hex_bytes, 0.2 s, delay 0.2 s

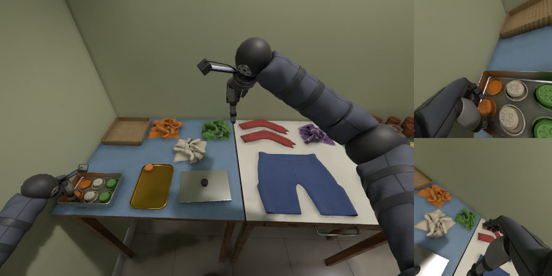R 81 312 472, 0 100 0, 1 0 100, 96, tips 15 -12 123, 21 106 124, 4 106 125, -13 107 122, -28 104 102. L -516 608 328, 0 100 0, 70 0 -71, 25, tips 15 -18 125, 15 -74 125, 6 -43 74, -10 -41 65, -22 -40 59. Base. Head 0 43. Camera 635, 0 68 73, 100 0 0

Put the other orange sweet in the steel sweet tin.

80080080080080080000080080080080080080080080080080080080080080080080980874C800800800BC9800800800800800800800800800800800800800800800800800800800800
